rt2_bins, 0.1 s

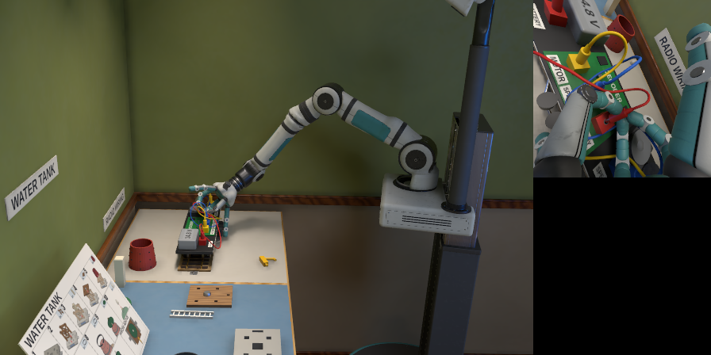R 805 70 106, 63 59 -51, 64 -76 -9, 10, tips 0 -13 131, 111 -36 130, 8 11 132, -7 10 131, -117 -38 125. Base. Camera 165 1856 902, 21 -92 -33, -97 -23 3

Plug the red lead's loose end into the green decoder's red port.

0 127 127 129 127 129 130 255 128 128 128 128 128 128 128 128 128 128 128 128 129 127 129 128 128 128
